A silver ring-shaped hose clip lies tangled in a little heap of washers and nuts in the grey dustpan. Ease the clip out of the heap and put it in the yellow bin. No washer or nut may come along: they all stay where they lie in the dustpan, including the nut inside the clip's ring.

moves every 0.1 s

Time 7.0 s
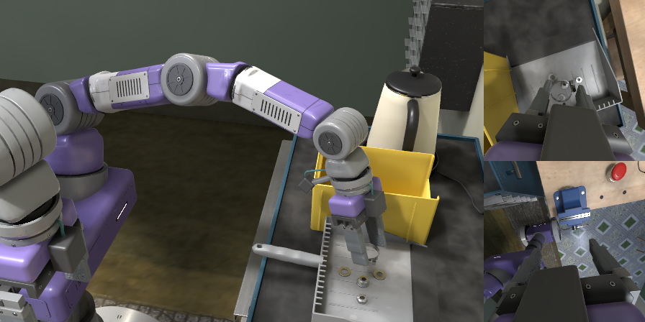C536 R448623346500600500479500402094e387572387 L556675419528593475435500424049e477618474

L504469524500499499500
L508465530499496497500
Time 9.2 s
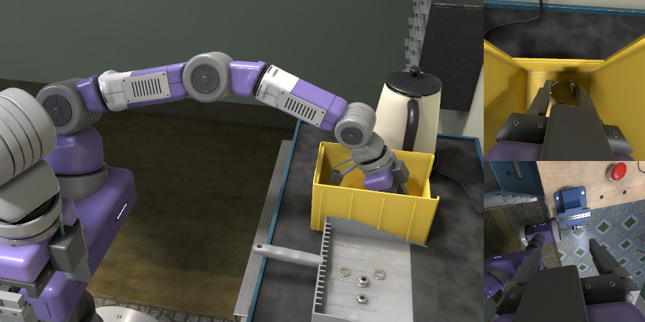C536 R448623346500600500479500402094e387572387 L584690459551584483464503407049e484626492

hold
hold
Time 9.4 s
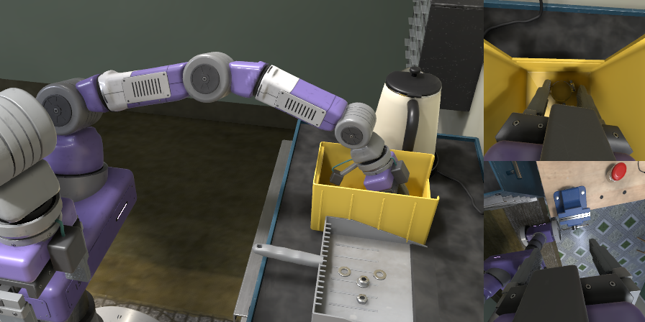C536 R448623346500600500479500402094e387572387 L584690459551584483464503407060e484626492

hold
hold
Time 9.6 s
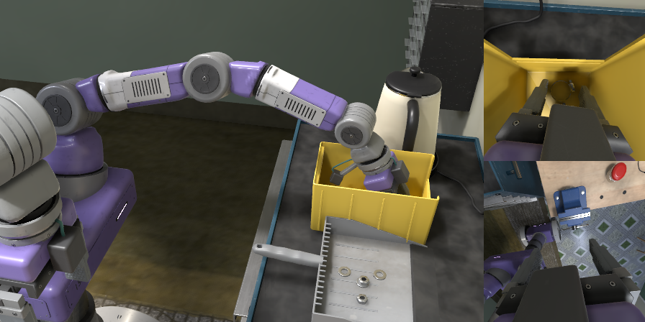C536 R448623346500600500479500402094e387572387 L584690459551584483464503407062e484626492

L501497500
L502491500
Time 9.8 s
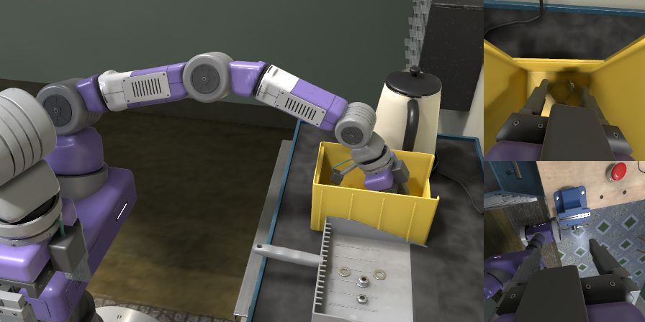C536 R448623346500600500479500402094e387572387 L584689459551584483464503407062e484626492

L502482500
L503472502
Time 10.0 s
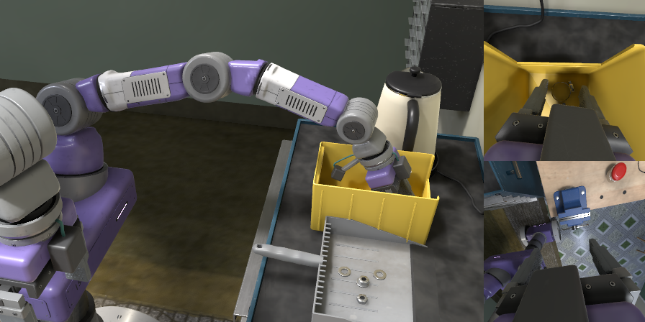C536 R448623346500600500479500402094e387572387 L585686459551584483464503407062e484625492

L499463503
L490459504
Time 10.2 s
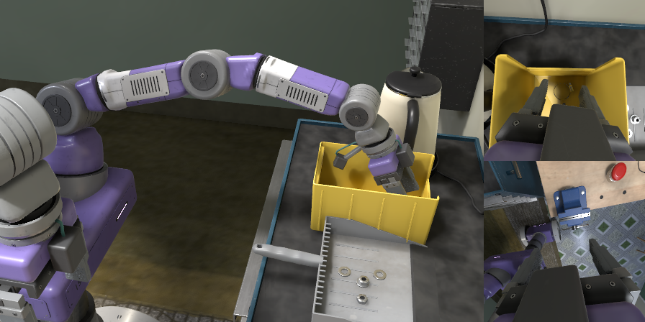C536 R449623346500600500479500402094e387572387 L585678460551584483464503407062e483623492

L480459505500500500506
L472462506e478452521
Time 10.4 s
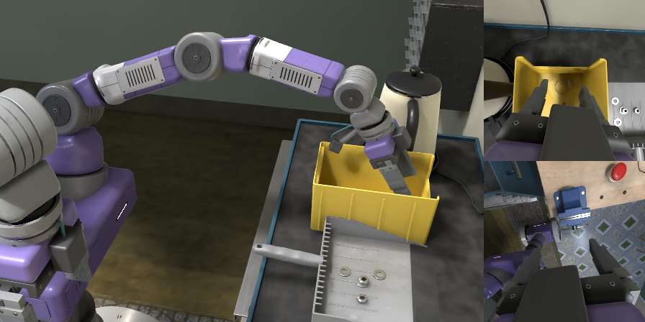C536 R449623346500600500479500402094e387572387 L582671460551584483464503407062e480613494

L467466506500500500521e474453522
L465468506e471457518
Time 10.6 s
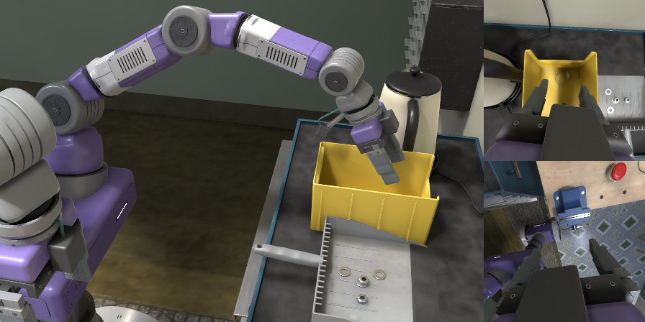C536 R448623346500600500479500402094e387572387 L574661462552584483464503407062e474602500

L467469506500500500532
L470469506
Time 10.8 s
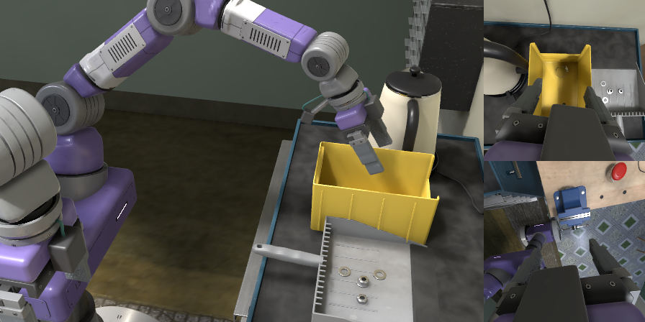C536 R448623346500600500479500402094e387572387 L568656463552584483464503407083e467594503

L477474505
L486481503
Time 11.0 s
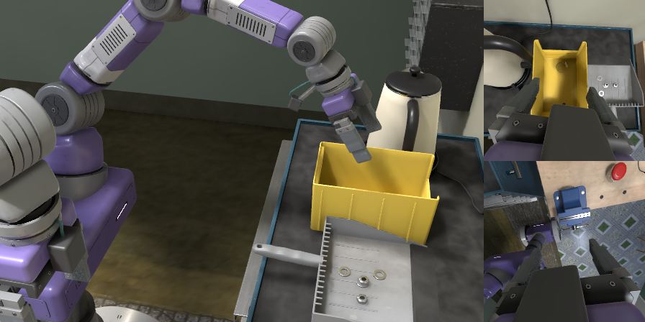C536 R448623346500600500479500402094e387572387 L560648465552584483464503407094e462589505

L493489501
hold
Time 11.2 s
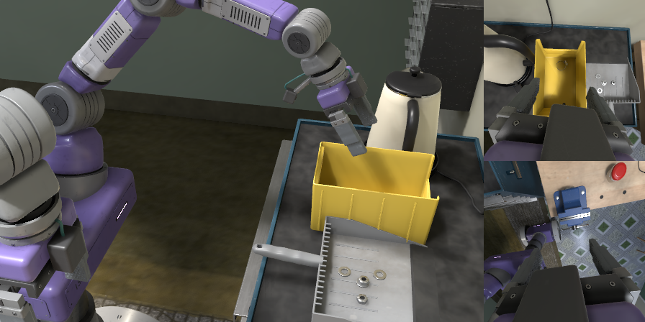C536 R448623346500600500479500402094e387572387 L559645465552584483464503407094e461587506

hold
L500500500
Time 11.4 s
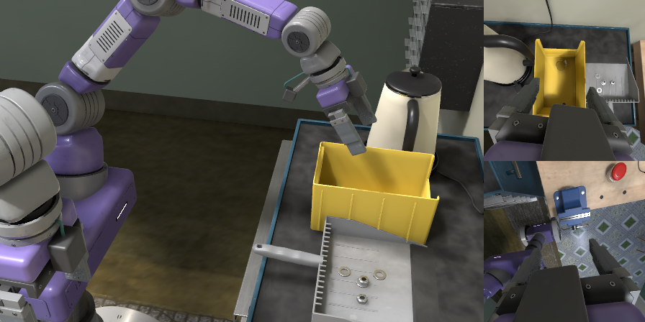C536 R448623346500600500479500402094e387572387 L559645465552584483464503407094e461587506

hold
hold
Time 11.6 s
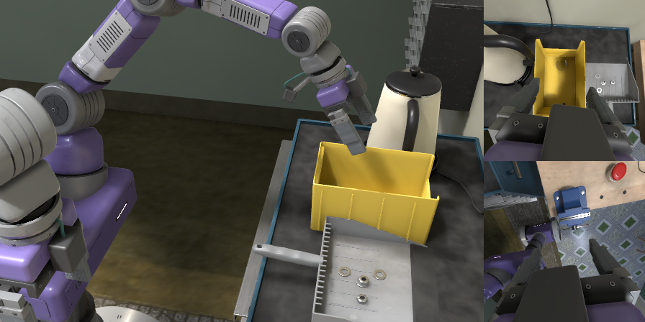C536 R448623346500600500479500402094e387572387 L559645465552584483464503407094e460587506

hold
hold
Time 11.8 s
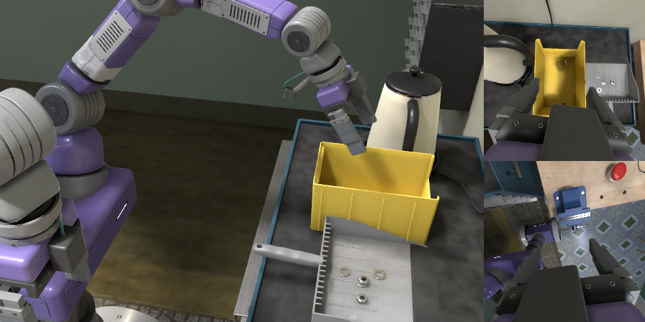C536 R448623346500600500479500402094e387572387 L559645465552584483464503407094e460587506

hold
hold
